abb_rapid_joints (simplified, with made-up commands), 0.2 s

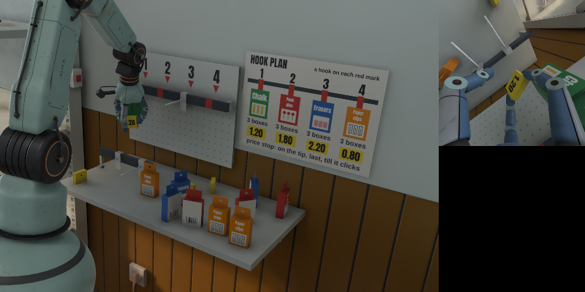R joints -15 6 114 14 36 -23, 447 165 207, 24 25 -94, 85 41 33, 56, tips 0 -43 147, 29 14 149, -30 14 149. Torso joints 280. Base. Camera -575 -799 626, 81 48 -34, 53 -85 6
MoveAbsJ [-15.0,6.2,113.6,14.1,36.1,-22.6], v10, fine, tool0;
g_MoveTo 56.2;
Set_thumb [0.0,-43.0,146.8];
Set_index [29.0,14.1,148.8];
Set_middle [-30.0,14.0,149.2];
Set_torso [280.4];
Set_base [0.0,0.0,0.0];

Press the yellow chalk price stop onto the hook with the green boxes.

MoveAbsJ [-21.0,2.3,111.3,9.0,40.6,1.0], v300, fine, tool0;
g_MoveTo 41.7;
Set_thumb [0.0,-43.0,146.7];
Set_index [18.6,12.9,146.7];
Set_middle [-20.2,12.3,147.3];
Set_base [-0.1,0.1,0.0];
